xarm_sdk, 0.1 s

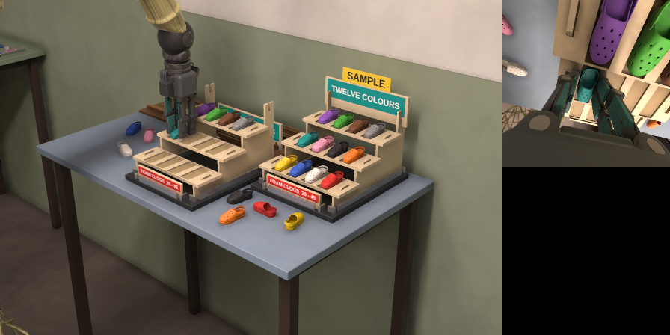R 662 -215 114, 0 1 -100, 9 -100 -1, 33. Base. Camera -283 -1617 793, 58 69 -43, 76 -65 -2
arm.set_servo_cartesian([661.5, -215.3, 114.0, -179.7, -0.1, 5.3])
arm.set_gripper_position(250)
base.move(0.0, 0.0, 0.0)

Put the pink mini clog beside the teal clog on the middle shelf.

arm.set_servo_cartesian([658.4, -210.4, 134.3, -179.7, -0.1, 6.3])
base.move(-0.1, 0.0, 0.0)
